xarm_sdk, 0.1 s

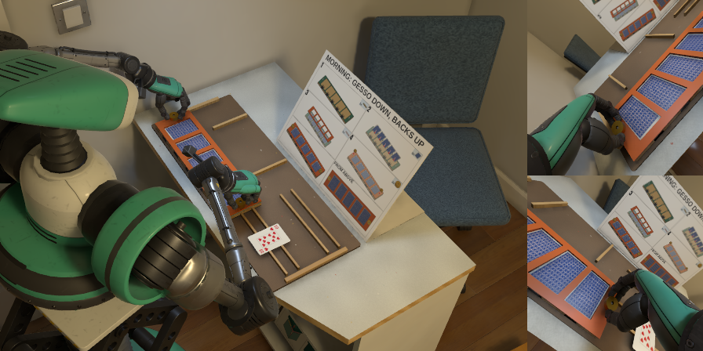R 437 -20 825, 0 0 -100, 98 -18 0, 21, tips 15 27 124, 24 64 125, 6 62 125, -10 42 56, -22 42 51. L 545 344 825, 0 -1 -100, -84 54 0, 20, tips 16 -29 125, 24 -64 126, 6 -64 125, -10 -42 56, -22 -42 51. Base. Camera -325 -750 2099, 51 44 -74, 66 -75 1
right.set_servo_cartesian([436.5, -20.0, 824.9, 179.9, -0.1, 79.4])
right.set_gripper_position(183)
right.move_thumb(14.8, 27.5, 123.9)
right.move_index(23.9, 63.9, 125.5)
right.move_middle(6.5, 62.3, 125.3)
right.move_ring(-10.4, 42.3, 56.2)
right.move_little(-21.9, 41.9, 51.1)
left.set_servo_cartesian([544.8, 343.6, 825.5, -179.8, -0.7, -122.4])
left.set_gripper_position(181)
left.move_thumb(15.6, -28.9, 124.5)
left.move_index(24.0, -64.5, 125.8)
left.move_middle(6.4, -64.3, 124.9)
left.move_ring(-10.0, -42.1, 56.2)
left.move_little(-21.9, -41.7, 51.0)
base.move(0.0, 0.0, 0.0)

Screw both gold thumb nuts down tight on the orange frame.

right.set_servo_cartesian([437.0, -18.5, 825.6, 179.9, -0.1, 81.4])
right.set_gripper_position(185)
right.move_thumb(14.8, 26.5, 123.9)
right.move_index(23.8, 64.9, 125.5)
right.move_middle(6.5, 63.3, 125.3)
right.move_ring(-10.6, 42.6, 55.9)
right.move_little(-21.2, 41.0, 51.8)
left.set_servo_cartesian([544.9, 343.7, 826.1, -179.8, -0.7, -119.9])
left.set_gripper_position(184)
left.move_thumb(15.6, -27.9, 124.5)
left.move_index(24.0, -65.5, 125.8)
left.move_middle(6.4, -65.3, 124.9)
left.move_ring(-10.0, -41.1, 56.2)
left.move_little(-21.6, -41.7, 50.9)
base.move(0.1, 0.0, 0.0)
